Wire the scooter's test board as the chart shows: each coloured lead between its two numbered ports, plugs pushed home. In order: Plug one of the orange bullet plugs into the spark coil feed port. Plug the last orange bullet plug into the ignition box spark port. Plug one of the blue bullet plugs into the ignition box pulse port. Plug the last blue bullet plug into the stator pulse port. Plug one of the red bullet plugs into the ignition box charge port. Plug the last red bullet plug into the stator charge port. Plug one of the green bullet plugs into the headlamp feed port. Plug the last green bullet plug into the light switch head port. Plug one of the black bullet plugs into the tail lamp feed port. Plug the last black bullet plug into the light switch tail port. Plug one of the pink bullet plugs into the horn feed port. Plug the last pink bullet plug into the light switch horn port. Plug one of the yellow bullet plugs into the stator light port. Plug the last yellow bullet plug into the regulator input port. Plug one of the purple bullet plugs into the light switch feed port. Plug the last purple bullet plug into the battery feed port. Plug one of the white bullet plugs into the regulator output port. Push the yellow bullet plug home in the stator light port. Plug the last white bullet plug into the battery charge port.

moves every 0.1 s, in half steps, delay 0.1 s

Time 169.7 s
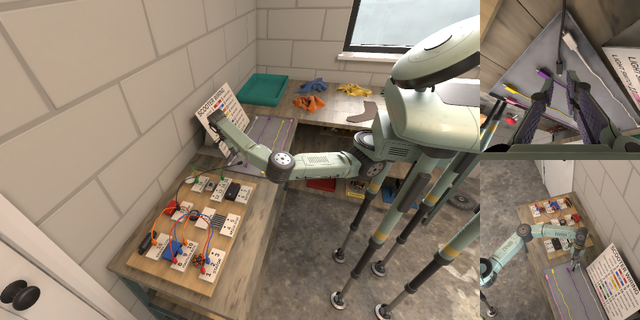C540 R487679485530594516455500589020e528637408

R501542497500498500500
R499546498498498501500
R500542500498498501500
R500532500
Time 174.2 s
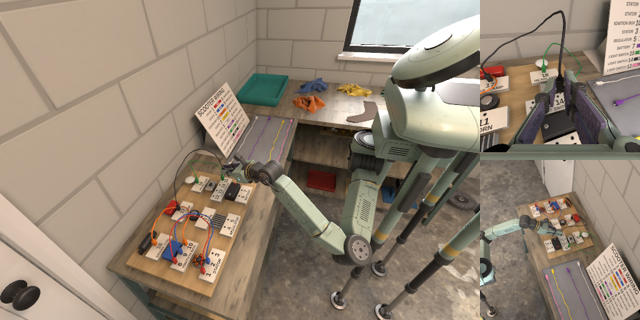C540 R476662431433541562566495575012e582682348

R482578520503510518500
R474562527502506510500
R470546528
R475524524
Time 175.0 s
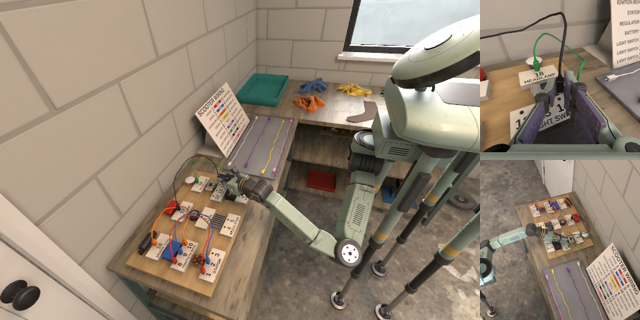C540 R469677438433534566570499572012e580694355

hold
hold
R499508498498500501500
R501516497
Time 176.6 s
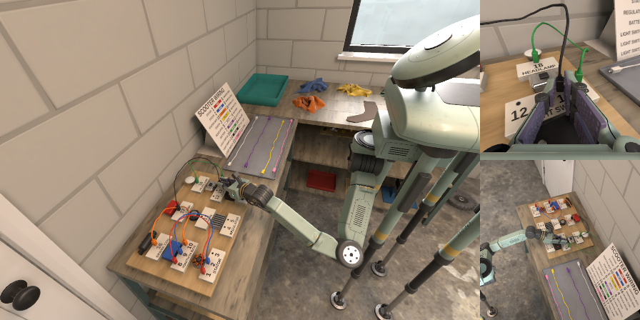C540 R469683438433534565570501572012e583698356

hold
hold
R498498501500500500510
R498498501501500502508
hold
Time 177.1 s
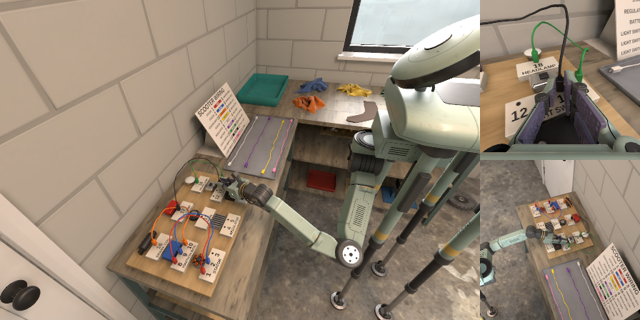C540 R469683438432534565570501572016e583697356

R500502500500500500500
hold
hold
R499498503
R496494506
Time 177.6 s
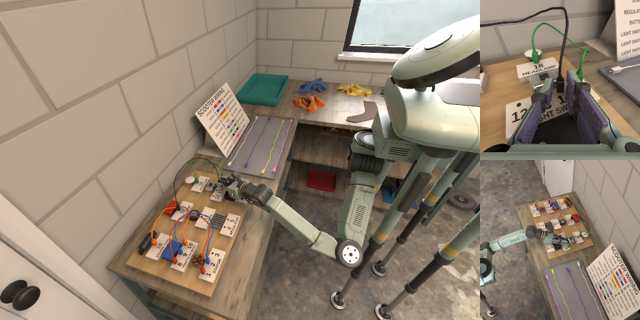C540 R469683438432534565570501572020e583697356

R494492507
hold
R497498499
hold
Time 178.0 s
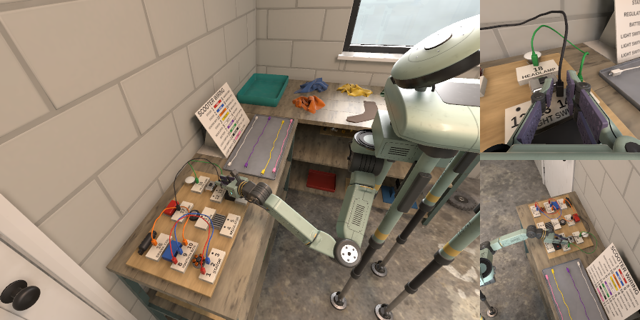C540 R468682439433534565570501572020e581697357

R500500500500500500487
hold
hold
hold
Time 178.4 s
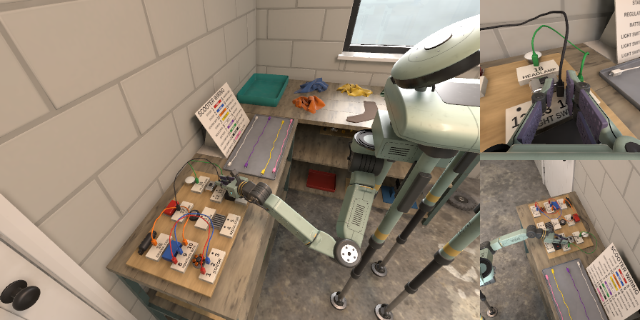C540 R468682439433534565570501572013e581696357

hold
hold
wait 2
R500504500
R498508501499500498500
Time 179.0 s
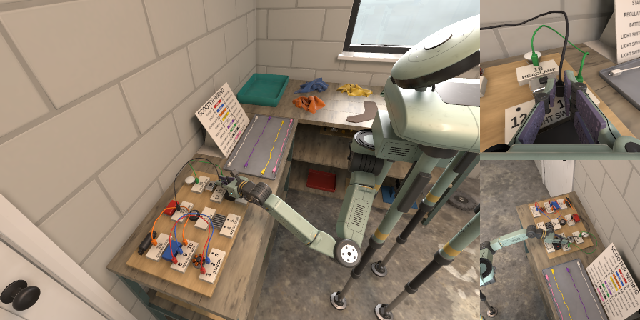C540 R468682439433534565570501571012e581696357

R498514501
R498518501497500497500
R498518501
R498516501496500495500
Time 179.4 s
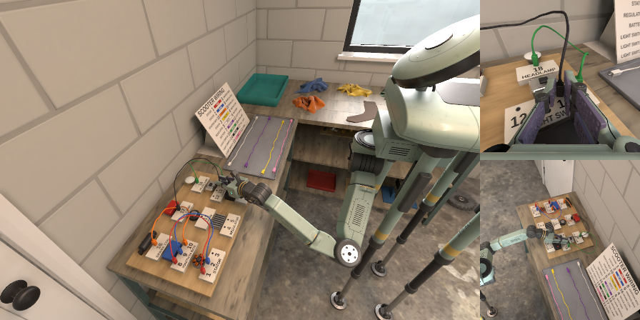C540 R468682439432534566570501571012e581697357

R498508501
R498500501
R498498501
hold
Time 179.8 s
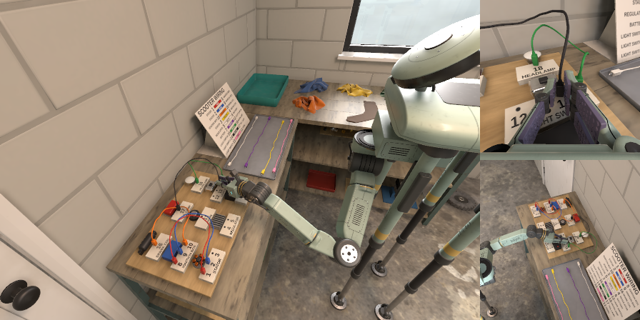C540 R468682439433536565570500571012e580695356

hold
hold
R500500500500500500510
R499500498500500500508
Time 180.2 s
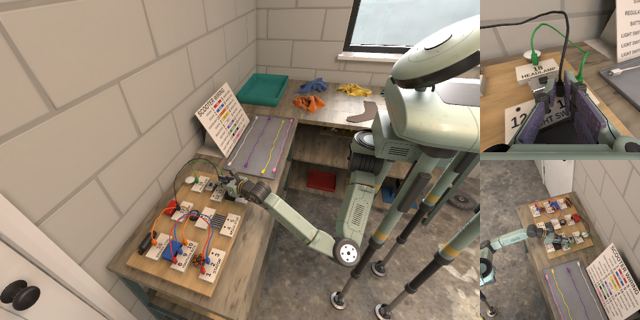C540 R468682439433536565570500571012e580695356

hold
R500502500
hold
hold
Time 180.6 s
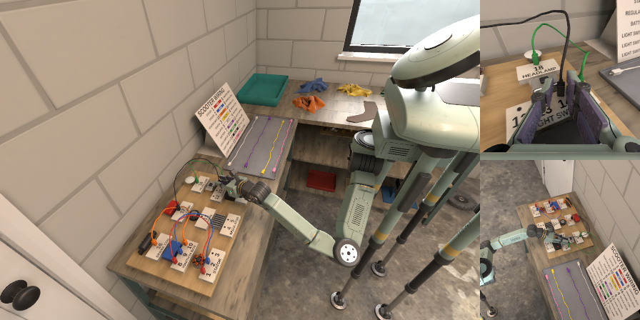C540 R468682439433536565570500571020e580695356

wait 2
R510494492
R521488482
R537472467
R547458459
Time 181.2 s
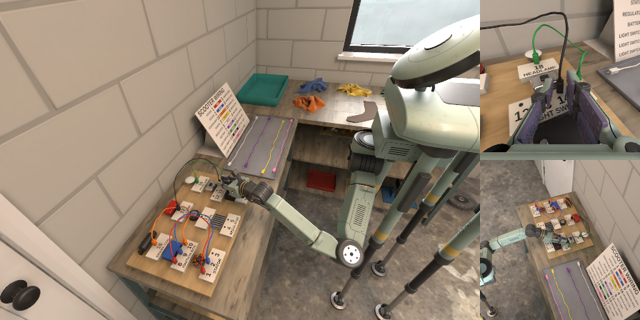C540 R472679435433536565570500571020e584695354

R551436464496502500500
R544424480491506499500
R533420496484512497500
R524422506476516494500
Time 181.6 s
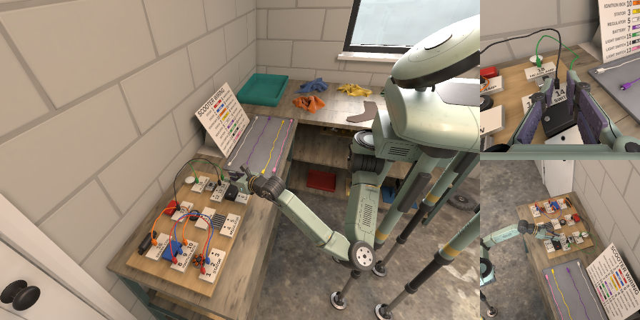C540 R480667430435539565571503570020e587689349

R522422513472520493500
R524428519469520492500
R530434523469522492500
R534438528469522492500
